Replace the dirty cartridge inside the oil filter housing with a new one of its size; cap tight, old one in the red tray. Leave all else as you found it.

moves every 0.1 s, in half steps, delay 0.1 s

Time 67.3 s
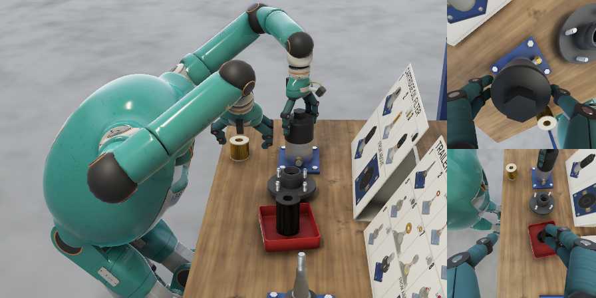C528 R502655555505583555600501491079t500451646i512547647m488547647e441638489 L542688644500600500439500421090t500554646i512446647m488447647e519630715

L500498500500386500500e494490499
L500500500500386500500
L500500500500386500500
L500500498500386500500e495490497
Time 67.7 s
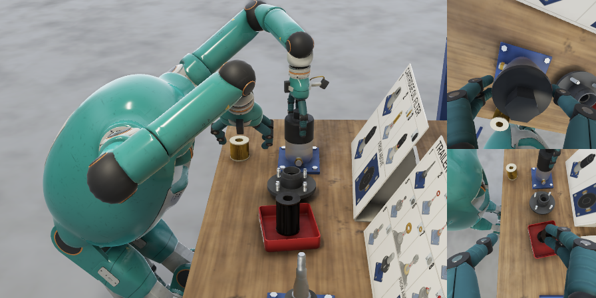C528 R502655555505583555600501491079t500451646i512547647m488547647e441638489 L542688644500600500521500402090t500554646i512446647m488447647e518628715

L500500500500386500500
L500500500500386500500
L500500500500386500500e493486495
L500500500500386500500
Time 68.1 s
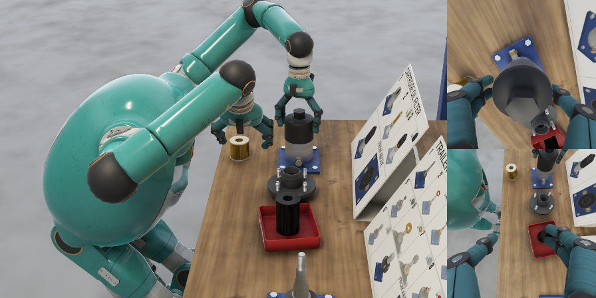C528 R502655555505583555600501491079t500451646i512547647m488547647e441638489 L542688644500600500582500443090t500554646i512446647m488447647e516625714

L500500500500386500500
L500500500500386500500e492488493
L498500500500386502500
L500500500500386502500
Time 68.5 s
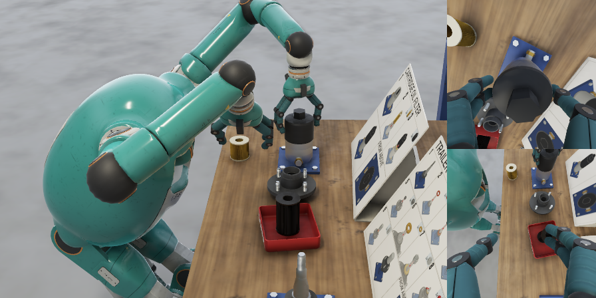C528 R502655555505583555600501491079t500451646i512547647m488547647e441638489 L542688644500600500593500536090t500554646i512446647m488447647e514622713

L500500500500386500500e490486494
L500500500500388500500
L500500500500404500500
L500500500500424500500t500494500i500504500m500504500
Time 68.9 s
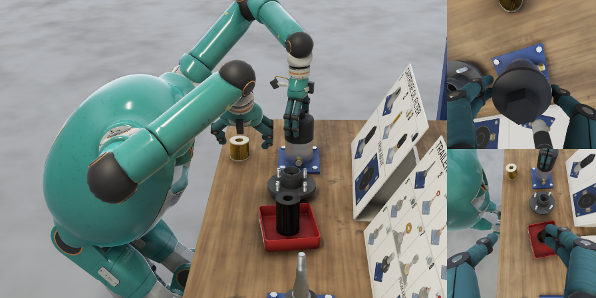C528 R502655555505583555600501491079t500451646i512547647m488547647e441638489 L542688644500600500543500590090t500554646i512446647m488447647e512619712

L500500500500448500500i500511500m500505500e497496497
L500500500500470500500i500510500m500505500
L500500502500486500500i500505500m500505500
Lt500503500i500499500m500505500
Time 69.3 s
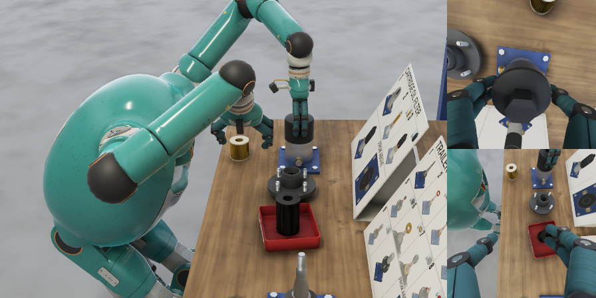C528 R502655555505583555600501491079t500451646i512547647m488547647e441638489 L542688644500600500501500600080t500549645i512454647m488451647e511617711

L500500500i500501500m500501500
Lt500490500i500510500m500509500
Lt500476498i500519498m500518499
Lt500467495i500526496m500526497
L500500502500504500500t500470495m500524497
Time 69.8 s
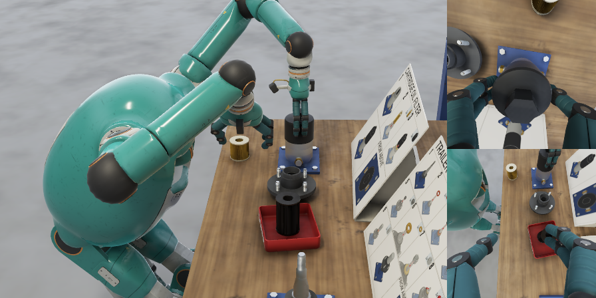C528 R502655555505583555600501491079t500451646i512547647m488547647e441638489 L542688644500600500500500600077t500548646i512455647m488454647e510617711

L500500502500528500500t500470495i500526496m500526497
L500500500500556500500t500473496i500524497m500524497
L500500500500584500500t500476496i500522497m500522497
L500500500500604500500t500477497i500521498m500520498e514518507
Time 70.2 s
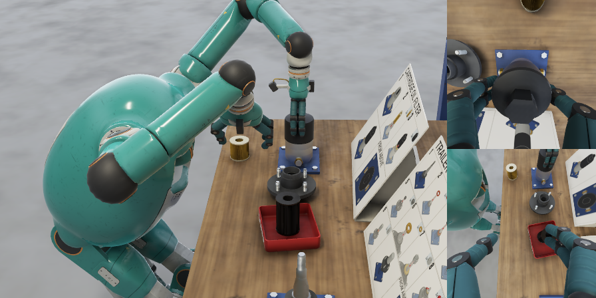C528 R502655555505583555600501491079t500451646i512547647m488547647e441638489 L542688644500600500515500599075t500547645i512456647m488454647e511618711

L500500500502612500500t500478498i500519498m500519498
L500500500502614500500t500479498i500518498m500518498
L500500498500614500500t500480498e511518506
L500500498500614500500i500517498m500517499
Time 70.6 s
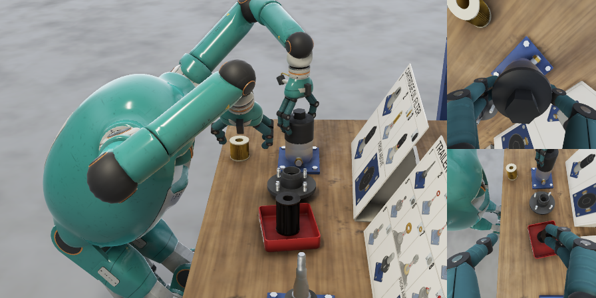C528 R502655556505583555600501491079t500451646i512547647m488547647e441638489 L542688645500600500580500560076t500548645i512456647m488455646e513621713

L500500498500614500500t500480499i500516499m500516499
L499500496500614500500t500481499i500515499m500515499e511514502
L499500496500614500500t500482499
L499500496500614500500m500514499
